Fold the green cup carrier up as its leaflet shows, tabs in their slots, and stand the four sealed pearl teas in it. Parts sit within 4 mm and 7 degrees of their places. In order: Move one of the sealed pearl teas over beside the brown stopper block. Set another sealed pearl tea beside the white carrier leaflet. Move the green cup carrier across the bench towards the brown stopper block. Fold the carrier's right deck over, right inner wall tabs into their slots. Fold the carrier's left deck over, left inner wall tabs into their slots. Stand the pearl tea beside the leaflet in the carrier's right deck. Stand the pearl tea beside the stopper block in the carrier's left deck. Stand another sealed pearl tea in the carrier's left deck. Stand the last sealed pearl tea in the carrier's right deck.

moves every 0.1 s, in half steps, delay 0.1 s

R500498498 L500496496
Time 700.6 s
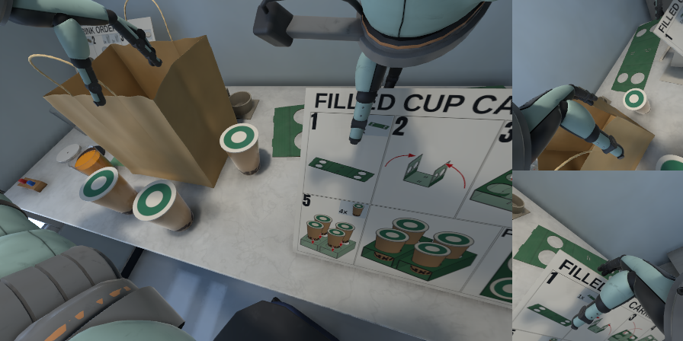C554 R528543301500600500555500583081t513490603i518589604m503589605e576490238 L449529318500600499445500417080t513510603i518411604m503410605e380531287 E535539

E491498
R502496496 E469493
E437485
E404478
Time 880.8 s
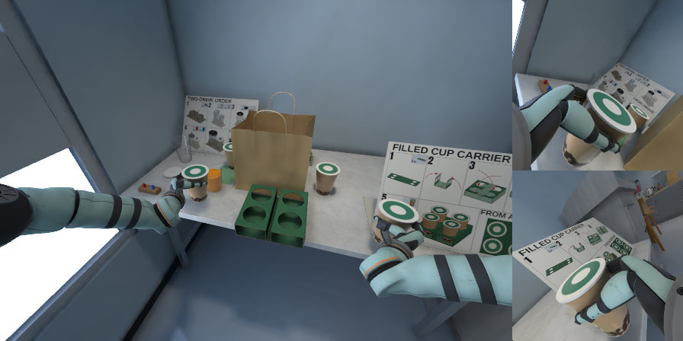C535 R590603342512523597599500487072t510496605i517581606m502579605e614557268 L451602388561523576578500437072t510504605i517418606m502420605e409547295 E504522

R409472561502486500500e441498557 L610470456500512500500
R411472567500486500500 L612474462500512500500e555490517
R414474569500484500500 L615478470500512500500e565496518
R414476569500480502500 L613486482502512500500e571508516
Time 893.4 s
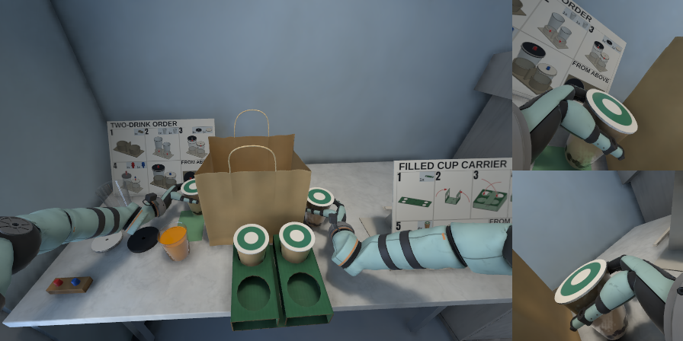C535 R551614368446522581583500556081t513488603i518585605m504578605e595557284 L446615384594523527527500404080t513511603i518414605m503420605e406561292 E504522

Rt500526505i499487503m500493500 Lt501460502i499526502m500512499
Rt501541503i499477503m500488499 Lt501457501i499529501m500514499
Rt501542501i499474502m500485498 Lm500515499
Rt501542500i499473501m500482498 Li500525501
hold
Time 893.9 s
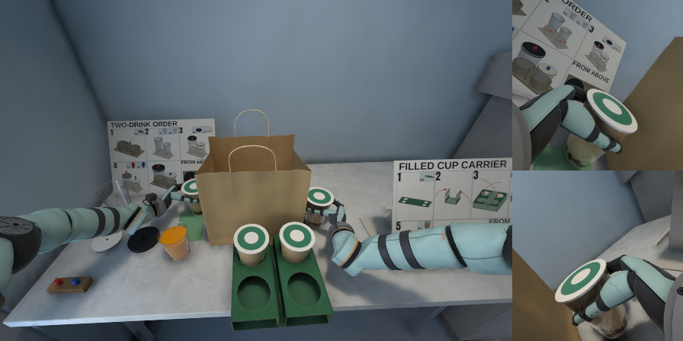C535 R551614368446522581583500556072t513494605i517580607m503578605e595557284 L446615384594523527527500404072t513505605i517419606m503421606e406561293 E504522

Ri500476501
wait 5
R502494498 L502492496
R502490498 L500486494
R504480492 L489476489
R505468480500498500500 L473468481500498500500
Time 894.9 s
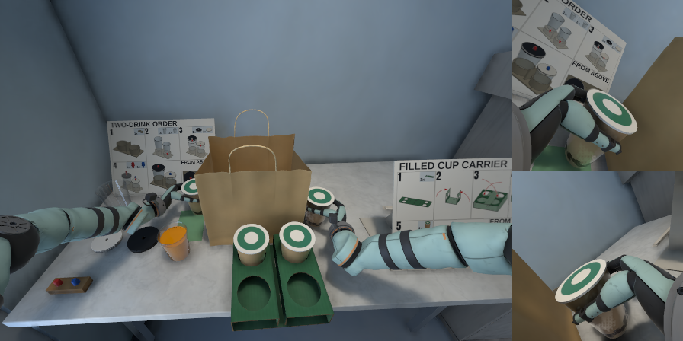C535 R551614368446522581583500556072t512494605i517580607m503578605e595556284 L446614384594523527527500404072t511505605i517419606m503421606e405560292 E504522

R508454462500494500500 L454464466502496500500t505462500
R513446447502492500500e537454474 L437464455502496500500e454464472
R515442437502490500500 L427470446500490500500e446464463
R515448437500488500500 L425478440500482500500e439470451
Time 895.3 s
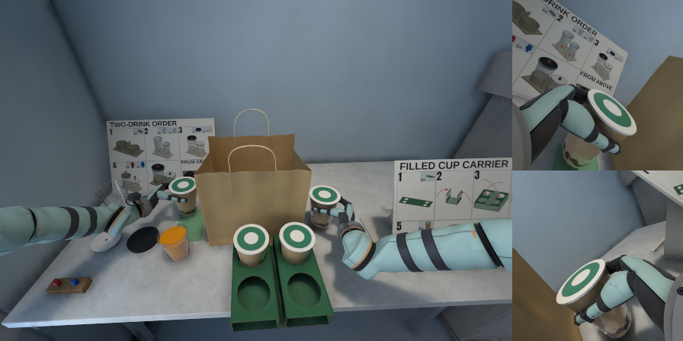C535 R554606361443523579581500559072t511495605i517580607m503578605e602549280 L437608377593523529530500405072t511505605i517419606m503420606e396552286 E504522

R511460451500490500500 L426482434500474500500e439474445
R508474468t504539500 L430486430500470500500
R505486482502496500500 L434492431500468500500
L441492437502468500500
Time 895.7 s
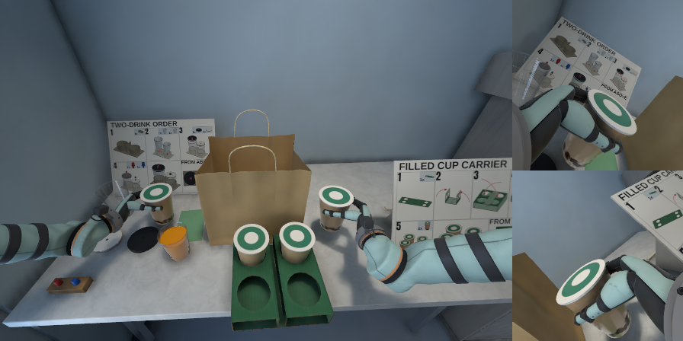C535 R556598351438523575577500563072t511495605i517580607m503578605e610542273 L421605364586523546548500412072t511505605i517419606m503420606e382545273 E504522

L455492450500476500500t506462500
R500496498500500502500 L472492467500484500500
Rt505539500m501481498 L487494483
R502496496 L498496492
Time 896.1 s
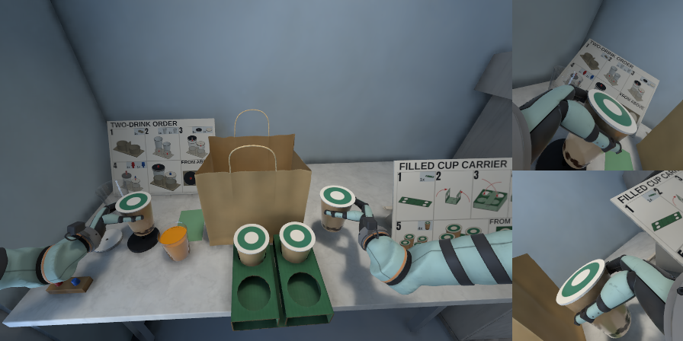C535 R556598350437522575577500564072t511495605i517580607m503578605e610541273 L411604354575523562564500423072t512505605i517419606m503421606e376542262 E504522

hold
hold
hold
hold
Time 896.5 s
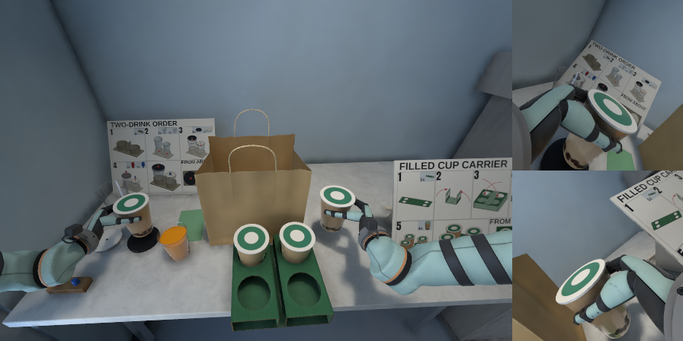C535 R556598350437522575577500564072t512494605i517580607m503578606e610541272 L411604353575523562564500423072t513505605i517419606m503421606e376542262 E504522

R502494496
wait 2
Lt503463500 B499500500
B492499500
Rt505539500m500482498 B478498500
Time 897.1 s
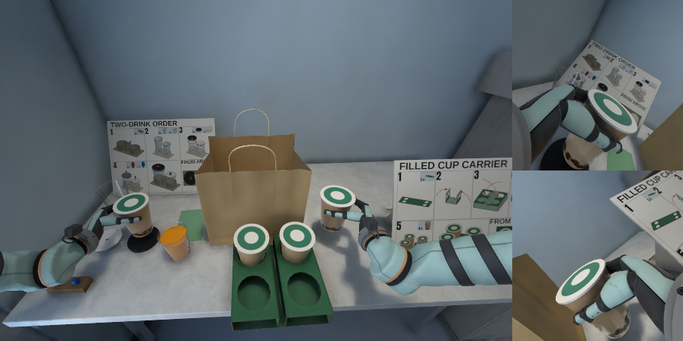C536 R557598350437522575577500564072t512494605i517580607m503578606e610541272 L411605353575523562564500423072t513505605i517419606m503421606e376542262 E504522

B463497500
B452495501
B447494501
R504496494500500500500 B446495500
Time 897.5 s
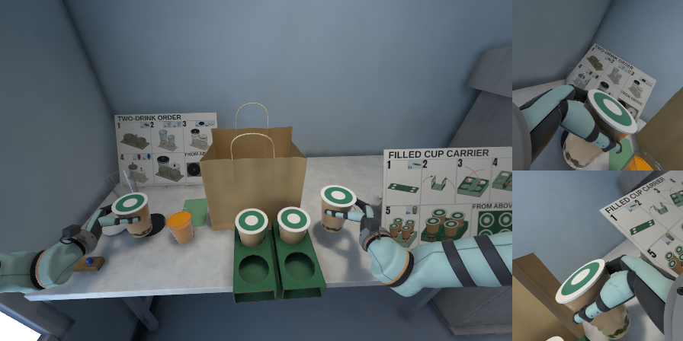C536 R557597349437522575577500564072t513494605i517580607m503578606e611541274 L411604352575523562564500423072t512505605i517419606m503421606e375542264 E504522

B451496500
B461496501
B475497501
hold
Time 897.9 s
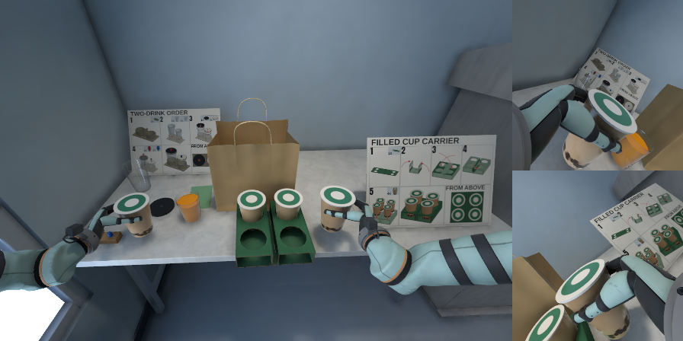C535 R557598351437522575577500564072t513494605i517580607m503578606e610542276 L411604354575522562564501423072t512505605i517419606m503421606e376543266 E504522

Rt502538500
hold
hold
hold
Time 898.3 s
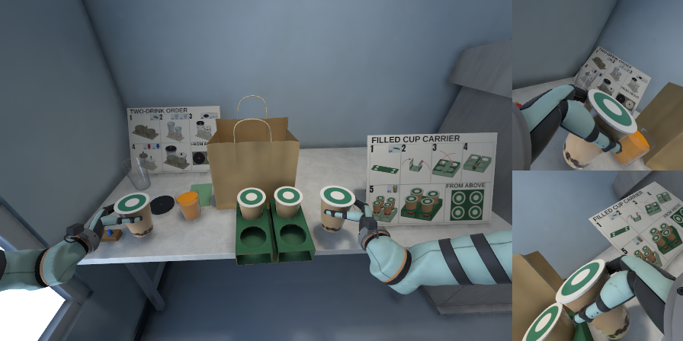C536 R557599350437523574577500564072t513494605i517580607m503578606e610541271 L411605353575523562564500423072t512505605i517419606m503421606e376542261 E504522

R501488490
hold
hold
hold
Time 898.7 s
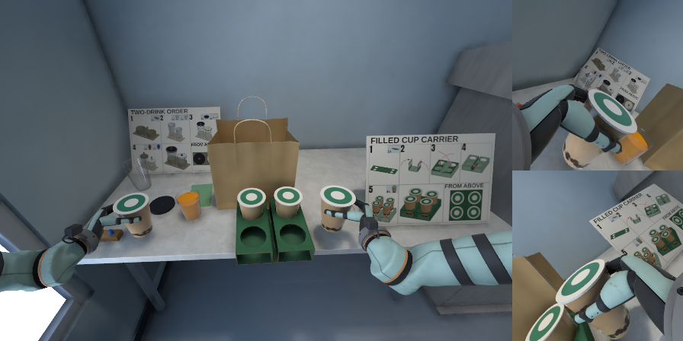C535 R557598350437522575577500564072t513494605i517580607m503578606e610541273 L411604353575523562564500423072t512505605i517419606m503421606e376542262 E504522

hold
R495484490 L516490491
R487476485 L535486486500498500500
R475476483500498500500 L561484483500496500500
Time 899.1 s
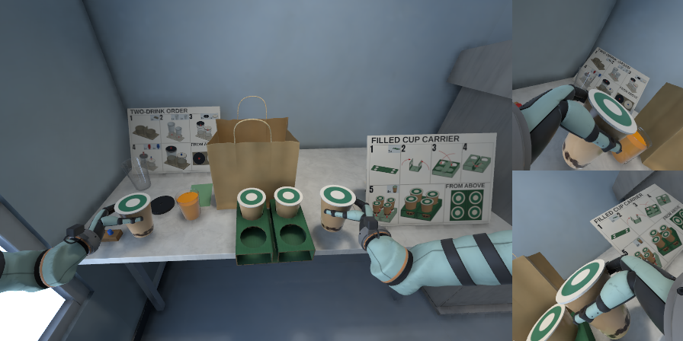C535 R556596349437522575577500564072t512494605i517580607m503578606e611541272 L413604353575523562564500423072t512505605i517419606m503421606e376542262 E504522

R465482486 L583482479500494500500
R457490488500496500500 L597480477500494500500
R453498491 L603478474500494500500e530506542
R454502493502496502500 L607478472500496500500e539508550
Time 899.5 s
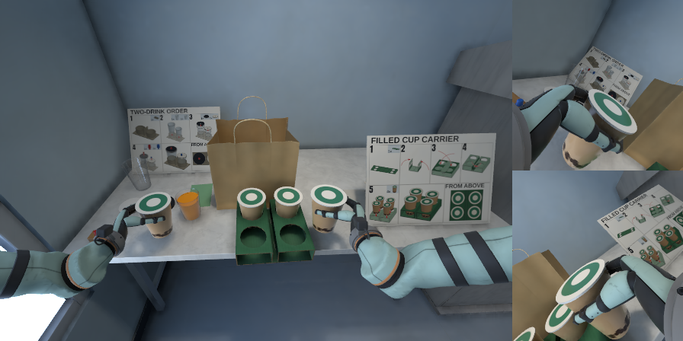C535 R548595347436523573575500566072t512494605i517580607m503578606e609540274 L431601350572523566568500426072t512505605i517419606m503421606e378542266 E504522

R452502493502496502500 L607476472500496500500e545512554
R451502491500496500500 L605478472500494500500e551518557
R451502491 L607478472500494500500e559522561
R456502492500496500500 L607480474502494500500
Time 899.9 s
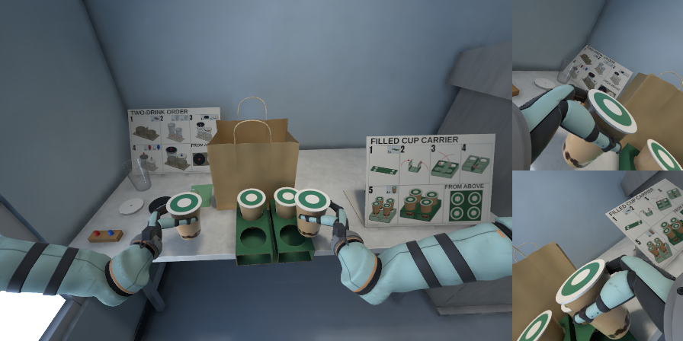C535 R537596345434522572574500568072t512494605i517580607m503578606e603543279 L454598346568523569571500430072t512505605i517419606m503421606e386544277 E504522

R460502492 L607482476502494498500
R470498494 L607490480502494498500
R480496493t502537501m501482498 L607498484500492500500
R490496495 L601502486500492500500
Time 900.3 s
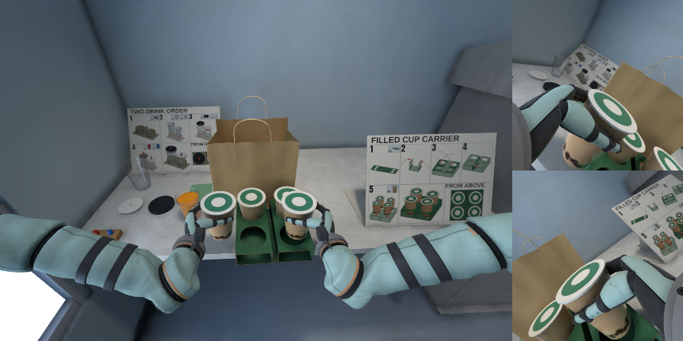C535 R529597344433523571573500569072t512494605i517580607m503578606e598546283 L478596343565523573575500434072t512505605i517419606m503421606e401552290 E504522

L592502489502492500500
L570502490502494500500t503464500m500515499e573534518
L544500492500496498500e549518509
L520496495
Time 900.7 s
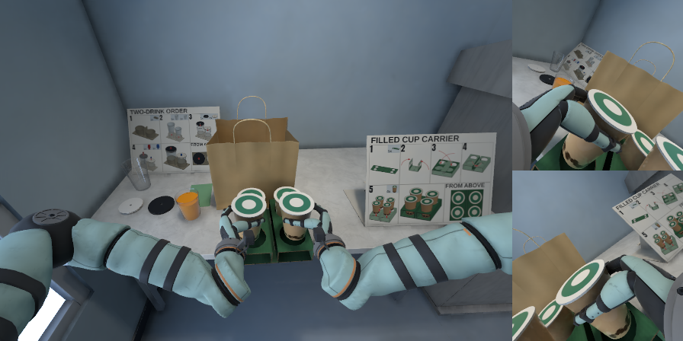C535 R528597344433522571573500569073t511494604i517580607m503578606e596547283 L495597342560523576578500438072t512505605i517419606m503421606e419563298 E504522

hold
hold
hold
L500494496
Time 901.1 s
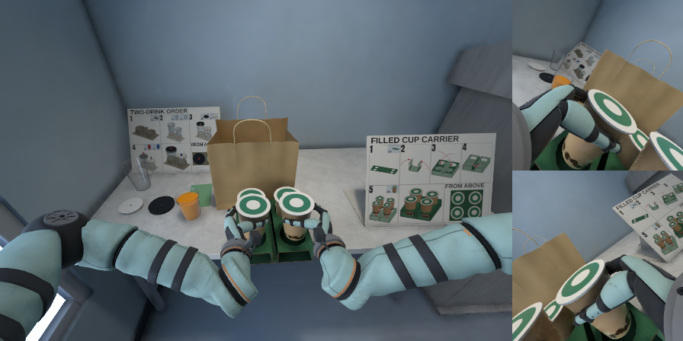C535 R528598344433522571573500569073t511494604i517580607m503578606e596547283 L497598342560522577579500438072t512505605i517419606m503421606e422565298 E504522

hold
hold
R498494496
hold
Rt504538501
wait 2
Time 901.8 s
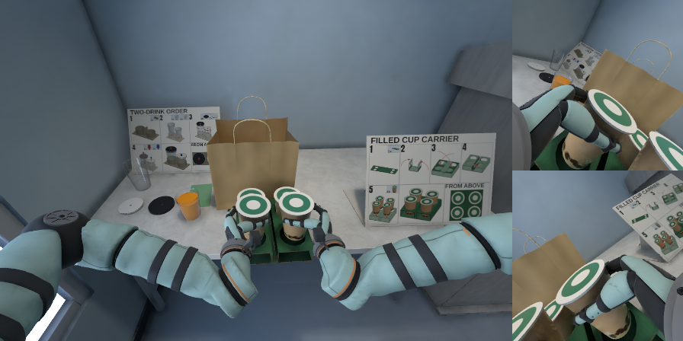C535 R528597344433522571573500569073t511494604i517580607m503578606e596547283 L497598342560522577579500438072t512505605i517419606m503421606e422564298 E504522

R500500498502498502500 L498500496504500498500
R500506498504498506500 L496508496506500498500
R500520496506500508500 L496524496506500496500
R500536496506500506500 L498538496506500496500
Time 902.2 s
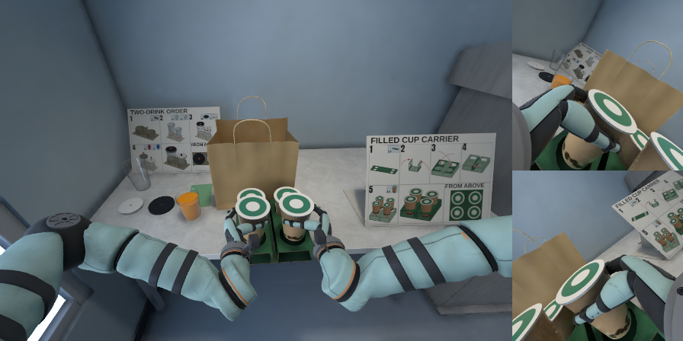C535 R528599344432519571572501569073t512494604i517580607m503578606e596549283 L497600342561520577579501438072t512505605i517419606m503421606e422566298 E504522

R498546498 L498546498
R498546496t505537501 L498548498
R500538496 L498538496
R500528496t503528502i499483501m500486499 L498526494t502474502i499518501m501512500
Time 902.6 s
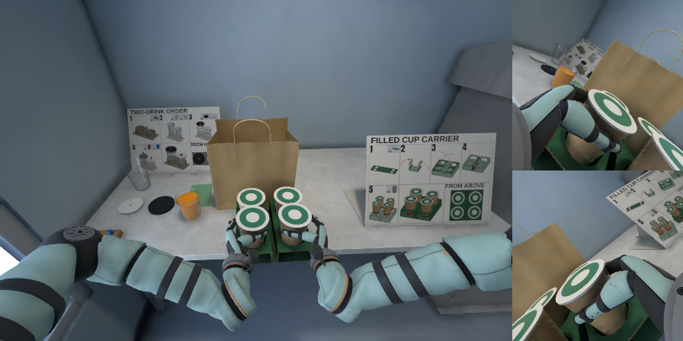C535 R528610344431516571572501569073t512494604i517580607m503578606e594558284 L496611342561517578579501438072t512505605i517419606m502421606e424572297 E504522

R500516496t500509502i500494501m500496500 L500514496t501491502i500506501m500504500
R500506496t499500500i500501500m500501500 L500504498t500501500i500499500m500499500
Rt499499500m501502500e492498504 Li500499500m500499500
Ri500501500m500502500 L500500498t499500500i500499500m500498500
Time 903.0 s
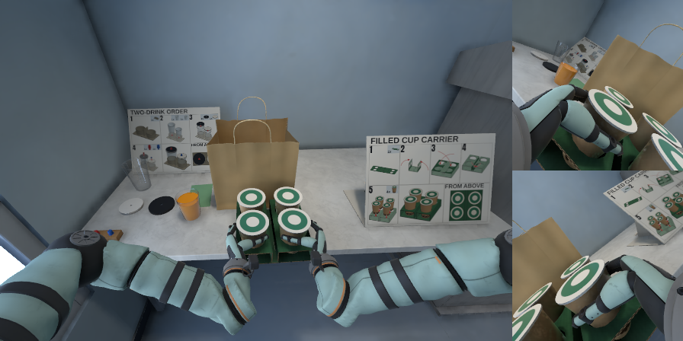C535 R528614344432516571572501569077t512491604i517582606m503579606e594562285 L496614343561517578579501438077t513508604i517416606m503419606e425575297 E504522

Rt500499500i500501500m500502500 Lt499500500m500498500
Ri500501500m500506500 Lt500502500i500498500m500494500
Ri501503499m500509500 Li500497499m500493499
Ri501505498 Li501497499m501494500
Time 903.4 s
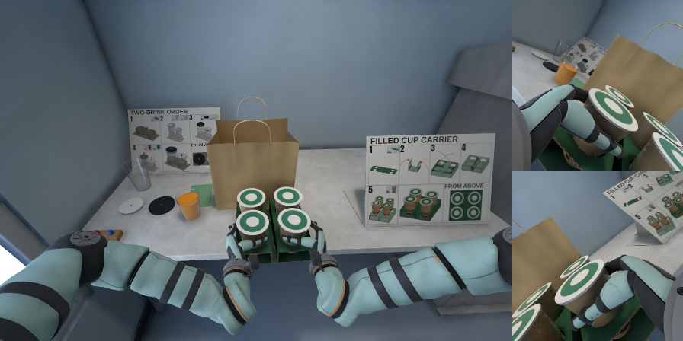C535 R528614344432517571572501569081t512489603i517584606m503584606e593561285 L496614343561517578579501438080t512510603i517413605m503415606e425575297 E504522

Rt501501500i501506498 Li501497499m501497500
R502496496i500504498m501502499 L498494494i500499500
R509494487i500503499 L489492487
R519490475 L479490475
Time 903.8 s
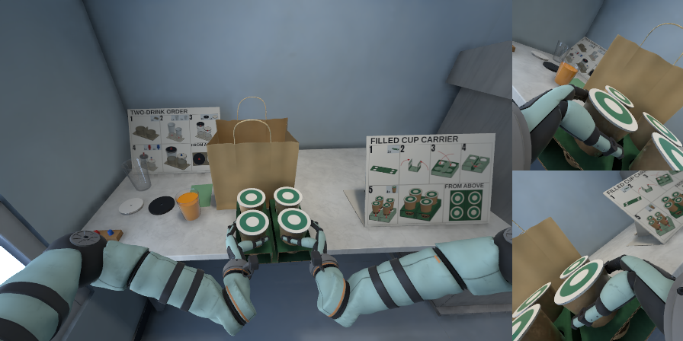C535 R528614344432517571572501569081t513490603i518588605m503590605e593561285 L496614342561517577579501438080t513510603i518410604m503410606e425575297 E504522

R532486462 L468488460
R541482452 L457484450
R551478449 L447478449
R558474453 L441474453
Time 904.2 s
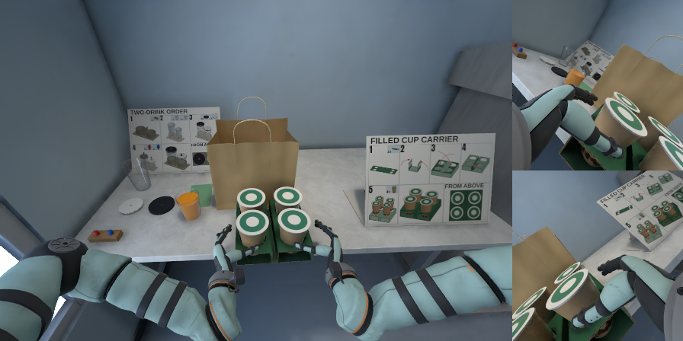C535 R536611336432517571572501569081t513490603i518589604m504590605e601559281 L489612333561518577579501438080t513510603i517411604m503410606e417576294 E504522

R562470463500500502500 L436470463
R565468474e542456460 L435468476e443464485
R553474483 L449474483
R536482490 L465480490
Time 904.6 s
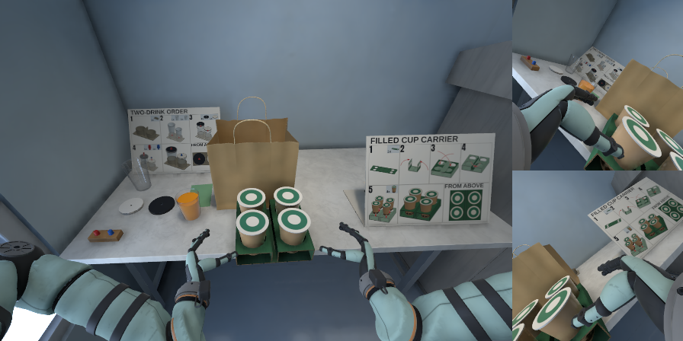C535 R550605329432516571572501569081t513490603i518589604m504590605e612551272 L475606325561518577578501438080t513510603i517411604m503410606e404572290 E504522

R516488495 L482488495
R504494498
hold
hold
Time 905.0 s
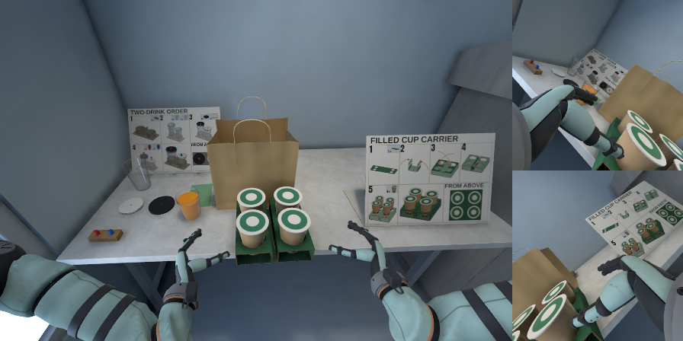C535 R554604329432516571572502569081t513490603i518589604m504590605e615547268 L472604324561517577579501438080t513510603i517411604m503410606e400569288 E504522

hold
hold
hold
L498498498
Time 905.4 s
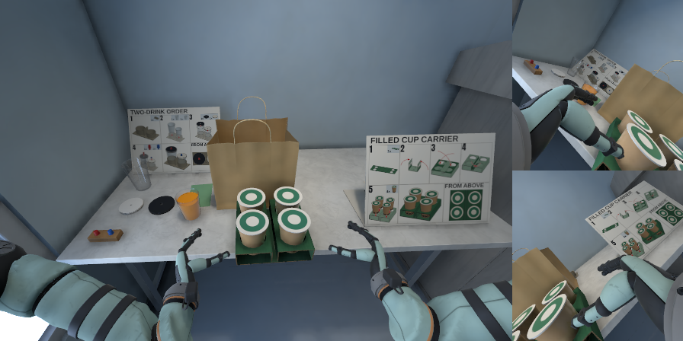C535 R554604329432516571572502569081t513490603i518589604m504590605e615547268 L472604324561517578579501438080t513510603i517411604m503410606e400569288 E504522

hold
